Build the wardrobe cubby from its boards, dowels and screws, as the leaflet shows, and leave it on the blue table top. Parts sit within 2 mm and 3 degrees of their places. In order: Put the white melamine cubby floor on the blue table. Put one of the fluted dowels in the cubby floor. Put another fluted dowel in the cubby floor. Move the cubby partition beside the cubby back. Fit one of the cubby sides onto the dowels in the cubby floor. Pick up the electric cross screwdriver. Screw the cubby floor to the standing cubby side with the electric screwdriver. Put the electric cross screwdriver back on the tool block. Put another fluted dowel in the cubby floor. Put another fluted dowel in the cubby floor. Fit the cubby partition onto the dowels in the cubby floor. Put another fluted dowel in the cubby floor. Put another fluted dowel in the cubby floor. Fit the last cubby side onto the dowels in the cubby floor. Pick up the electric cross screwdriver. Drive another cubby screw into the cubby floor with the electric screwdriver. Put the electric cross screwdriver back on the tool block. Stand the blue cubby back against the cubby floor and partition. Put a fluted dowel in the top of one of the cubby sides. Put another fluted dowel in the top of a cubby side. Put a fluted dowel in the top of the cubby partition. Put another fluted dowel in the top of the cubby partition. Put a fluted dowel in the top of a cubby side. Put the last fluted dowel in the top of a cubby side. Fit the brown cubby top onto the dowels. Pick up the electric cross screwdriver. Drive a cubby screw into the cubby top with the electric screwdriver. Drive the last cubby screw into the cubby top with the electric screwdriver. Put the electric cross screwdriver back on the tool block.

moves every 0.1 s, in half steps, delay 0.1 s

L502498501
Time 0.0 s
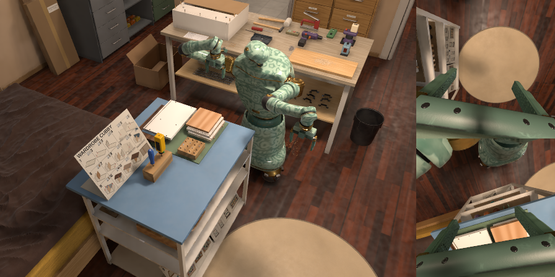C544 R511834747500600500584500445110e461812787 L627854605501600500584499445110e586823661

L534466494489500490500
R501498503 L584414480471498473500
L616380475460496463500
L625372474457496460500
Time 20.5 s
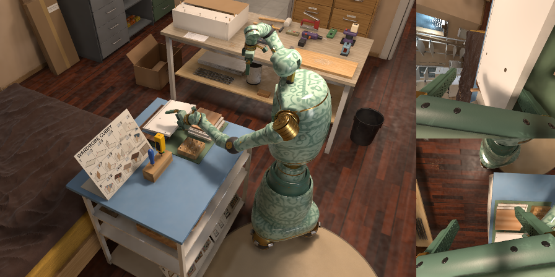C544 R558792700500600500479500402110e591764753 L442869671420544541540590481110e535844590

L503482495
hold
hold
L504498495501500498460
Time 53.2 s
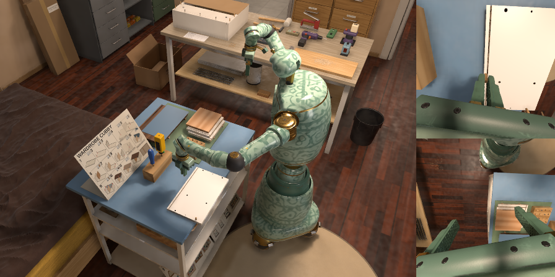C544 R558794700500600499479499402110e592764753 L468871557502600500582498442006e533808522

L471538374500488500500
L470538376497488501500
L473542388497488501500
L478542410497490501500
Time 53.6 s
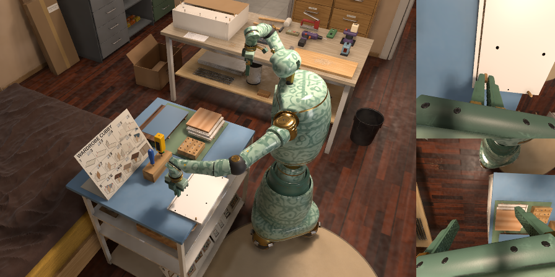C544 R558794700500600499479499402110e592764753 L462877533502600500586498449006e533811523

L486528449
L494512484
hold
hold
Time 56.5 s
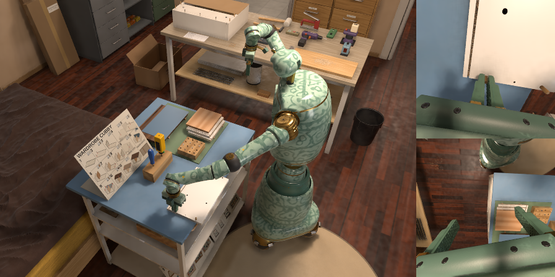C544 R559794700500600499479499402110e592764753 L460889522501600498588498453006e528817532

L500506500
L500500500500500500500
L499502497
hold
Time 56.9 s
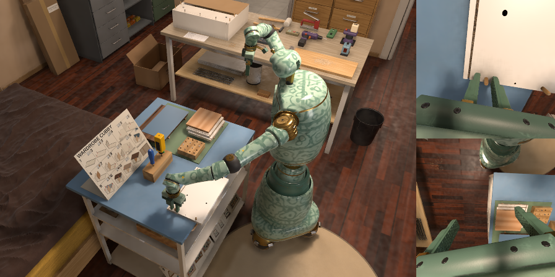C544 R558794700500600499479499402110e592764753 L460889523502600499588498453022e529817531

L499504497
hold
hold
hold
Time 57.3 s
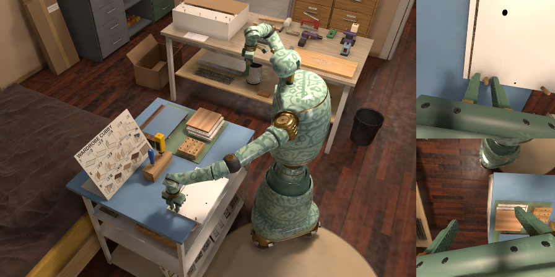C544 R558794700500600499479499402110e592764753 L460889522502600499588498453022e529817531

hold
L500504496
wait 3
R501502507506518496500 L497478496
R502506523511536494500 L497454496
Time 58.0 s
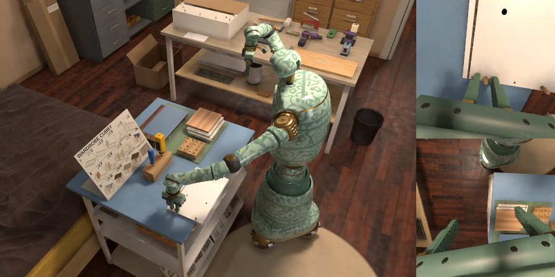C544 R558794701501600500477500403110e592764753 L460889522502600499588498453022e529817531

R503520530514544493500 L499444497
R503536532517546492500e540514523 L501446498
R502542534517548492500e537520524 L499448497
R503542532515548492500 L502454496
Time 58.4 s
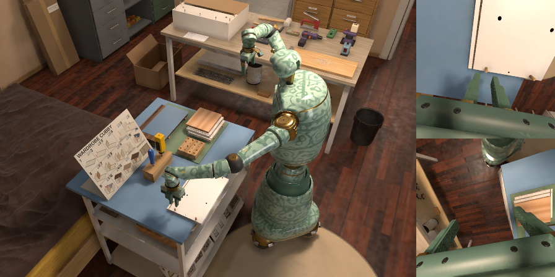C544 R559799709509599509446513417110e595764754 L459876522502600499588498453022e531812526

R505542531514548489500 L501472498
R506542529512548488500
R504542529510548487500
R504542529510546487500e523524517
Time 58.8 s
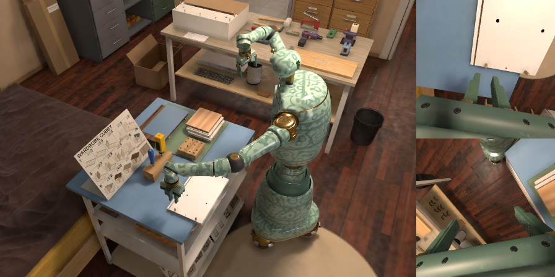C544 R560808717522597513421526444110e596768756 L459870522502600499588498453022e531809524

R504542529509546486500e525520516
R505542527507548486500 L502504496e486488516
R505542527507548486500
R503542526505548485500 L499502497500498500500
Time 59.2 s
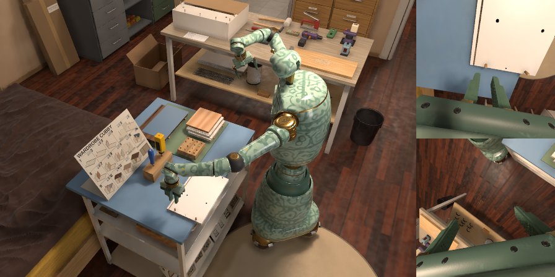C544 R560818726539592506410540482110e598773759 L459870522502600499588498453022e531808524

R504542524501548483500 L501504498
R504542524501546483500
R504542524499546484500
R503542521498548486500
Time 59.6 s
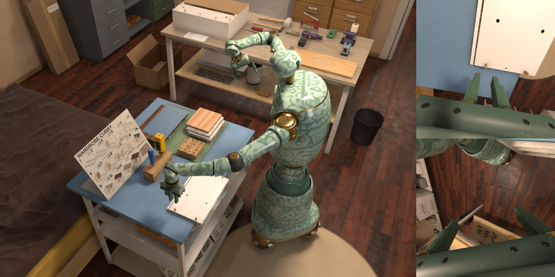C544 R561827733551585489416552515110e601781762 L459870522502600499588498453022e531808524

R501542521496548485500
R501542521496546485500
R501542521493548486500
R500542520491548487500
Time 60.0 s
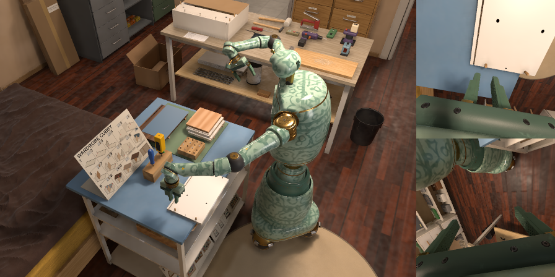C544 R561835738553579469431562538110e604787764 L459870522502600499588498453022e531808524

R500542520491546487500
R498542519490548489500
R498542519487548490500
R497540521487546490500
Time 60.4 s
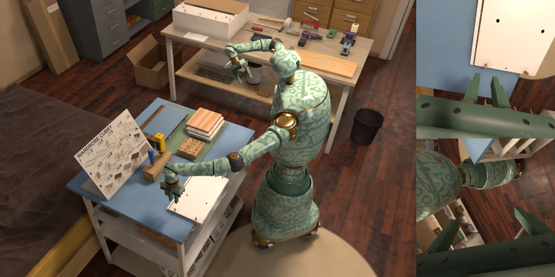C544 R560845745543568441459573554110e610795766 L459870522502600499588498453022e531808524

R497540521486548491500
R495540520486548493500
R494540522486548496500
R494540522486548498500
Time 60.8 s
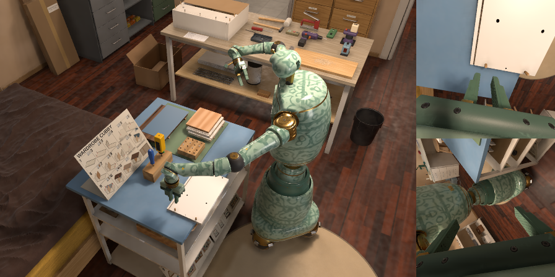C544 R558852751524559423482581556110e613799766 L459870522502600499588498453022e531808524

R496540522485548499500
R494540522485548499500
R493538523483548499500
R494534522485544499500
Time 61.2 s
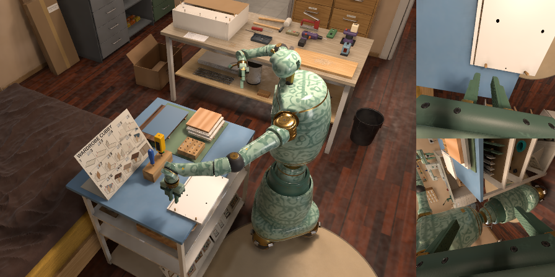C544 R556861758494548413503588548110e617803767 L459870522502600499588498453022e531808524

R498520510491528500500
hold
hold
hold
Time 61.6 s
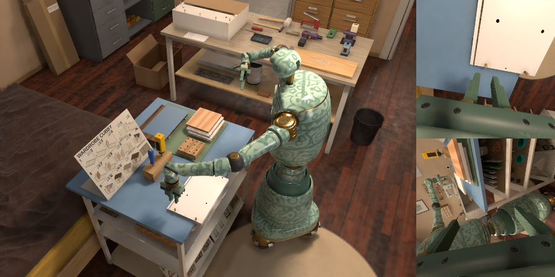C544 R554865762479543412511590542110e619805767 L459870522502600499588498453022e531808524

R505500489
hold
hold
L501504498
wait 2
B500499501
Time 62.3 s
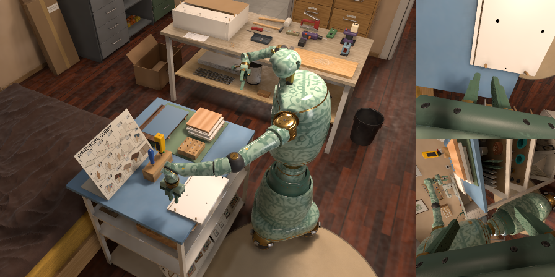C544 R554865762479543412510590542110e619805766 L459870522502600499588498453022e531808524

B498496506
L501502498 B494491516
B490485527
B486479537
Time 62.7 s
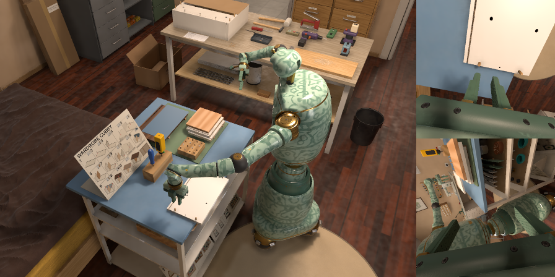C544 R552865762482543411509590542110e617805768 L465870519502600499590498457022e535808524

B483474547
B481469556
B478465562
B476462567
